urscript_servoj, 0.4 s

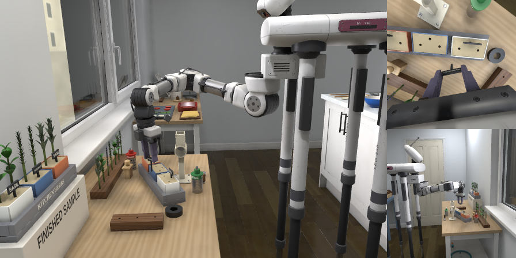R joints 36 101 -90 114 102 -89 28, 644 155 152, -5 -6 -100, -77 64 0, 41. Torso joints 669. Base. Camera 320 1207 539, 15 -96 -25, -99 -15 -3
servoj([0.6215, 1.7597, -1.5731, 1.9947, 1.7817, -1.5585, 0.4863])
rq_move(159)
set_torso([0.669])
set_base([0.000, 0.000, 0.0000])

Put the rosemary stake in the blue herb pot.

servoj([0.8718, 1.7691, -1.5518, 2.1143, 1.8061, -1.5481, 0.6554])
rq_move(171)
